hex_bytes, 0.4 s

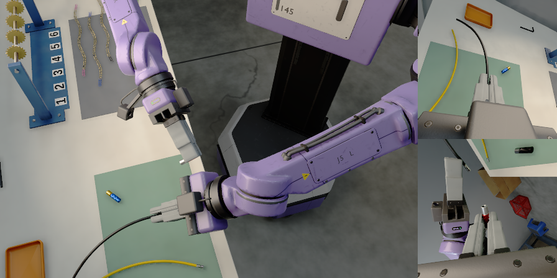R -32 619 361, 46 45 -77, 22 78 58, 9. L -86 655 256, -80 60 3, -18 -29 94, 4. Camera 1571, 0 84 54, 100 0 0

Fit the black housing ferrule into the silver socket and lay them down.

7D77BF8559D573A5BEFFF8548C17636D78B34BDFFF
